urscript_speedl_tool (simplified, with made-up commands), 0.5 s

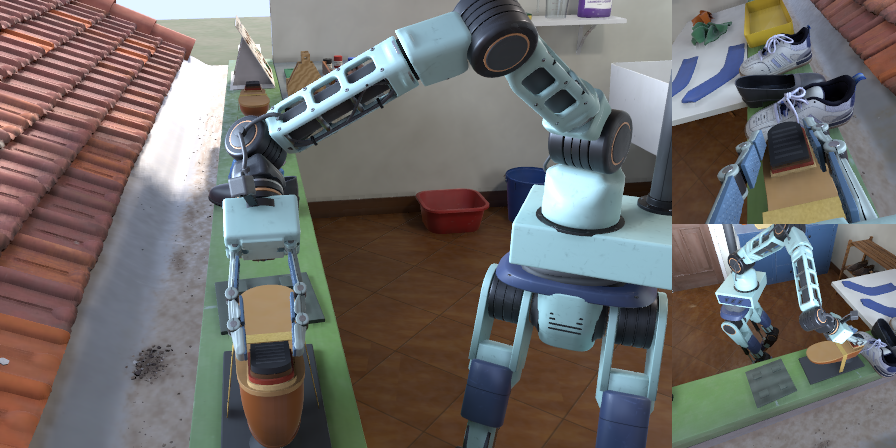R -86 440 695, 10 60 -79, -99 0 -13, 53. Base. Camera 609, -1 39 92, 100 2 0

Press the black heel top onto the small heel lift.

speedl(in_tool([0.042, 0.002, -0.051, 0.00, 0.00, 0.00]), a=5)
rq_move(90)
set_base([0.000, 0.000, 0.000])
